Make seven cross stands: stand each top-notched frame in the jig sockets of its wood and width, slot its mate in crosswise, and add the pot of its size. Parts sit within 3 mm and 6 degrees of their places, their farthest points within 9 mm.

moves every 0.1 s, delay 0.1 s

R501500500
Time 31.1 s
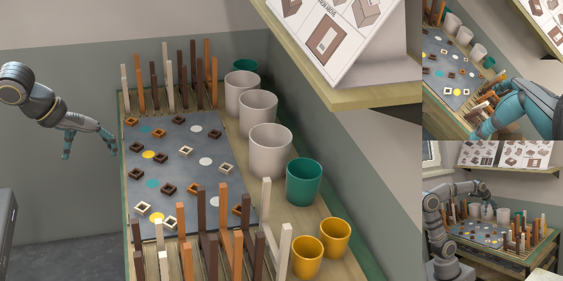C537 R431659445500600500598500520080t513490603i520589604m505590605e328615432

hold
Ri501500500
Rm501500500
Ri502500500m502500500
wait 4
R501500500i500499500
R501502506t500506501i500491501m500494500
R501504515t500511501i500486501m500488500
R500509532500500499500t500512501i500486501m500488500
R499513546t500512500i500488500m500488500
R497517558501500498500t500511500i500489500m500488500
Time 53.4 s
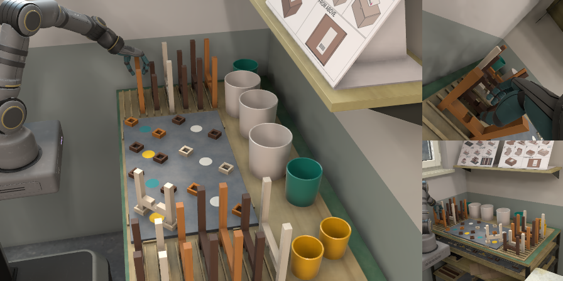C537 R431704617510599502598490519024t513521605i520557605m505557605e371623547

R500538500
R500529499
R500521499
R501515499
R501508499
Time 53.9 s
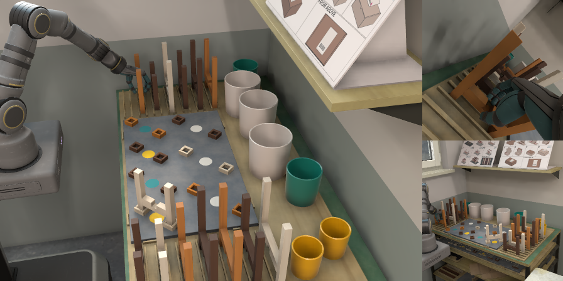C537 R431721617510599502598490519024t513521605i520557605m505557605e373629554

hold
hold
Rt500505500i500497500m500497500
Rt500507500i500495500m500495500
Ri500495500
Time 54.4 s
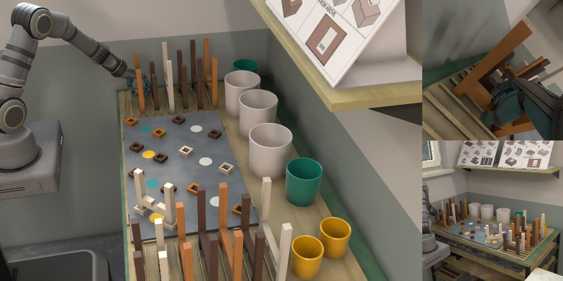C537 R431723617510599502598490519021t513523605i520556605m505556605e374629555

Rt500506500i500495500m500495500
Rt500501500m500499500
Rt500508498i499497499m500497499
Rt501515495i498494498m500494497
Rt502520492i498491497m500491496
hold
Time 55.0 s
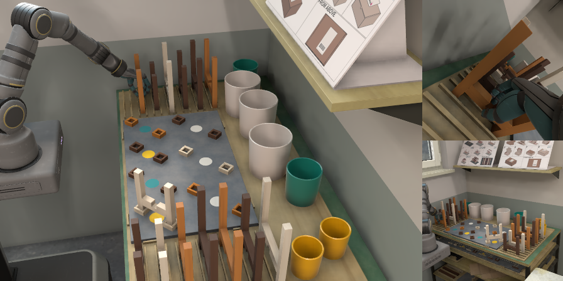C537 R431723617510599502598490519012t513527605i520552606m505552605e374629555

Rt502519493i499489497m500490496
Ri498489496
hold
hold
R500494499
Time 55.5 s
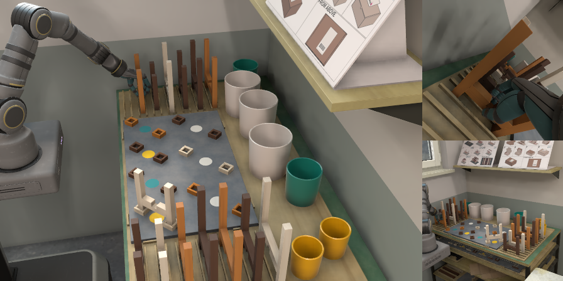C537 R431723617510599502598490519011t513528604i520552605m506552605e374629555

R500487499
R497478498
R495470498
R496457498
R501446497500499500500
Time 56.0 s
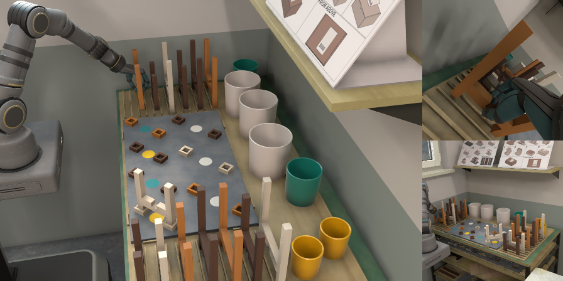C537 R430717617510599502598490519011t513528605i520551605m506552605e372627552

R509439493500496500500i499491497
R515438489500493501500
R523443482500488501500
R529449475499484501500
R530462467499480501500
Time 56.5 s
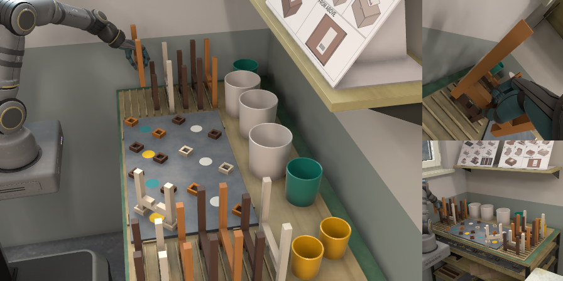C537 R434692614509600503596490526011t513528605i520552605m506552605e368620540

R527474462499478501500
R521487457500477501500
R515495454500477501500
R508503451499477501500
R501511450499477501500
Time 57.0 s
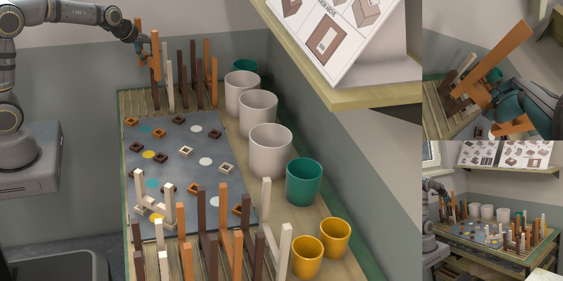C537 R445681597506600505583492555011t513528605i520551605m506552605e365616528

R494523450499478501500
R490535452500480501500
R489547461500484501500
R491553470500488501500
R494553482
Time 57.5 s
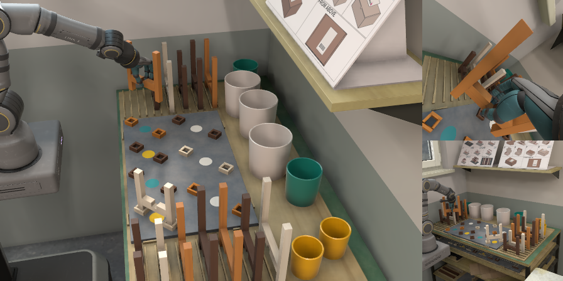C537 R442693576504600506562493578011t513528605i520551605m506552605e362615522

R496547490500496500500
R498534496
R499522498
R500511499
hold
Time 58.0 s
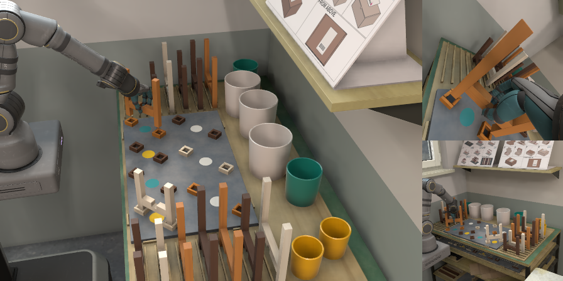C537 R440711571503600506557494582011t513528605i520551605m506552605e370617522

Rt503520493
hold
hold
hold
hold
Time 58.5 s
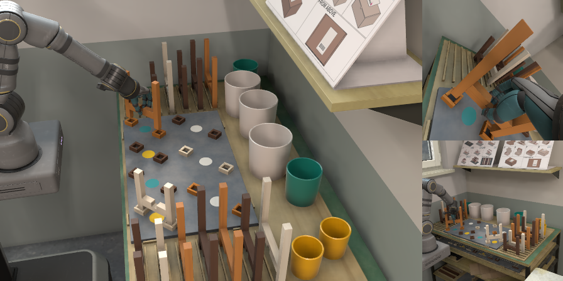C537 R440713571503600506556494582011t513528605i520552605m506552605e371617522

R501499501
hold
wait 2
R500505499500500499500
R500509499501500498500
R500512499
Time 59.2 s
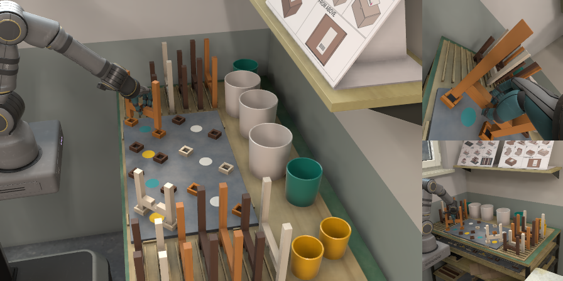C537 R440713572503600506556493582011t513528605i520552605m506552605e372617522

R501510499
R501508499
R500506500m498490495
R500504500
hold
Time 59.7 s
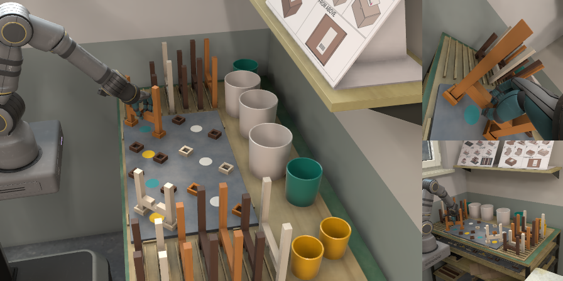C537 R440717571505600507556492582011t513528605i520552605m506552605e375618522

hold
Rm500491496
hold
hold
R500502499
R500504499
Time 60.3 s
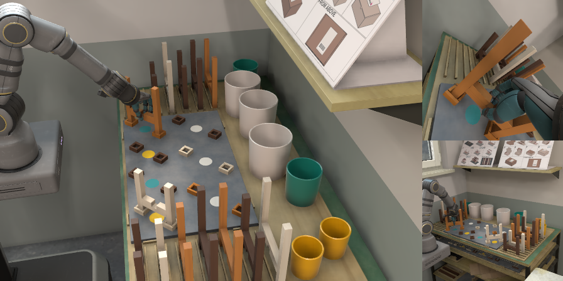C537 R440718572505600507556492582011t513528605i520552605m504552605e375618522

R500506499
R501506500500499500500t502515495i499494498m500493497
Rt501505498i500498499m500498499
Rt500499500i500501500m500501500
Rt500499500i500501500m500501500
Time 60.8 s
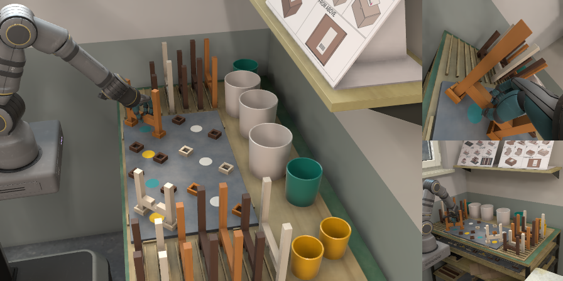C537 R440720572504600507556492583012t513527605i520552605m504552605e377619521

Rt500499500i500502500m500502500
Rt500498500i500502500m500502500
Rt500494500i500505500m500505500
Rt500495500i500503500
Rt500497500m501502500
hold
Rm501500500
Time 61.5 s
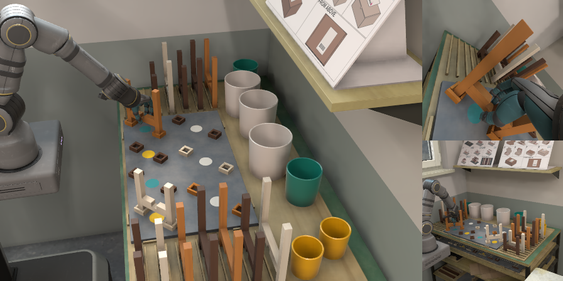C537 R440720572505600507555492583024t513520605i520557605m505558605e377619521

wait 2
R500494499
R500485500
R502470502500501500500
R504457504500502500500
R507447508501504500500
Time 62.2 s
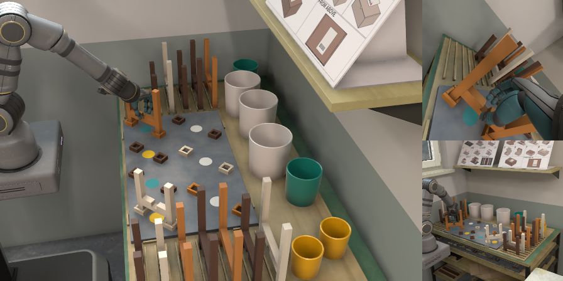C537 R440714572505600507556492582024t513520605i520557605m505558605e374618522

R510443513501506500500
R514444521501508500500
R518447528500511499500
R520453536501515499500
R521460542501518499500
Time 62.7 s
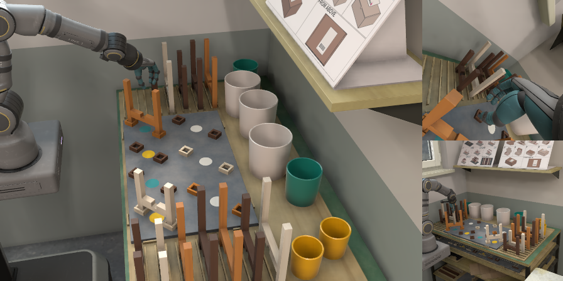C537 R446690580506600506565491576024t513520605i520557605m505558605e364615523

R518469546502520499500
R514478548501521498500
R506486548501522498500
R500492547501522498500
R493498545502522498500
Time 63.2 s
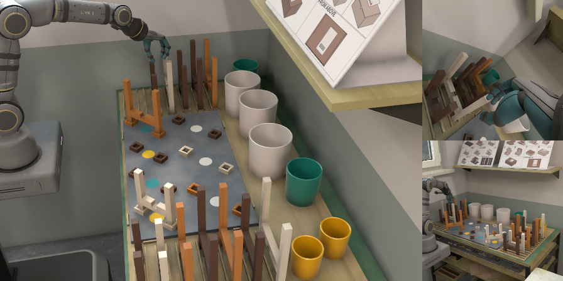C537 R452678601509599505584489553024t513520605i520557605m505558605e369617530

R488505542502522497500
R482515539502521497500
R480525534501519498500
R482533525501514499500
R488535515501509499500
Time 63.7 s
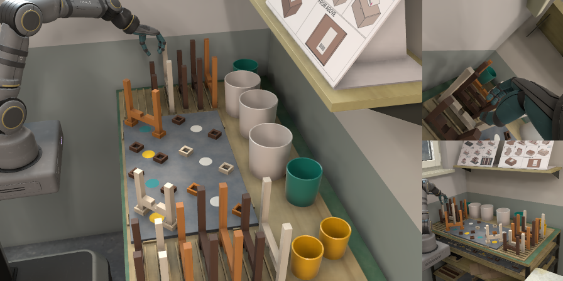C537 R446684619514599503596486524024t513520605i520557605m505558605e371622545

R494529506
R498520501
R500510499
hold
hold
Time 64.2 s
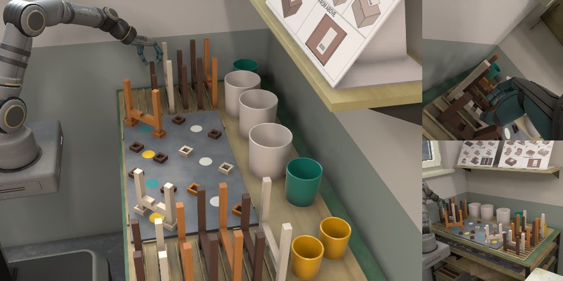C537 R444694622515599503597485519024t513520605i520557605m505558605e371626551

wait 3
R500499499500501500500
hold
hold
R501500498
hold
hold
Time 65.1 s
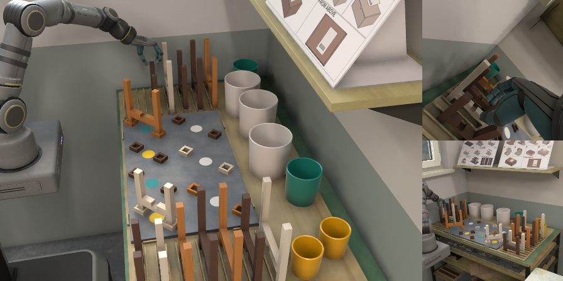C537 R443694622515599503597485518024t513520605i520557605m505558605e371626551

hold
R501506499
R501514499
R501530499
R500543500
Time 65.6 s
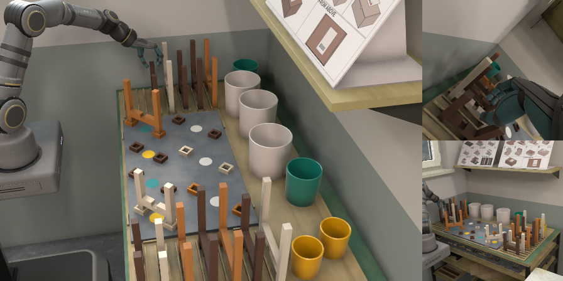C537 R444697622515599503597485518024t513520605i520557605m505558605e371626552

R500552500
R500553499
R501544499
R500535499
R501524499
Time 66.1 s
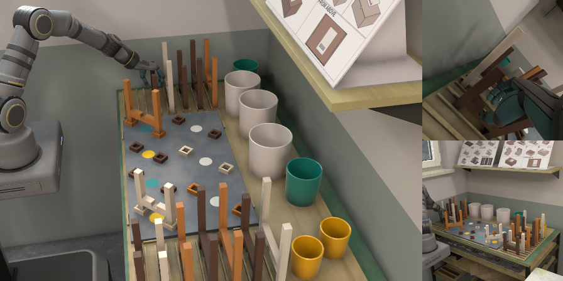C537 R444718622515599502597485518024t513520605i520557605m505558605e372633560

R500517499
R501509499
hold
hold
Rt500504500i500497500m500497500
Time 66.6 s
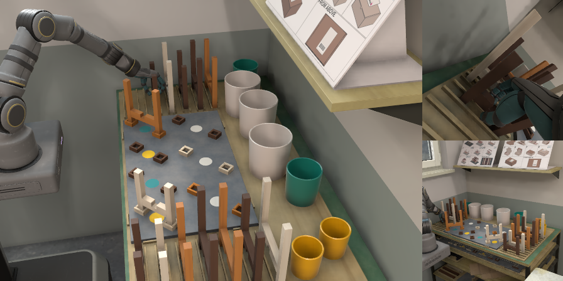C537 R444725622515599503597485518024t513520605i520557605m505558605e373636563

Rt500506500i500495500m500495500
Rt500506500i500495500m500495500
Rt500506500i500494500m500495500
Rt500502500i500494500m500495500
Rt500505498i499498499m500498499
Rt501513496i499496498m500496498
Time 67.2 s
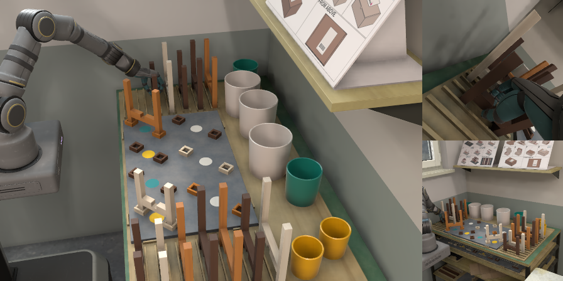C537 R444724622515599503597485518014t513525605i521552606m505552606e373636563

Rt502520493i498493497m499494497
Rt502520493i498491497m499492496
Ri498490497m499491496
Rt502519493
Rm500491496
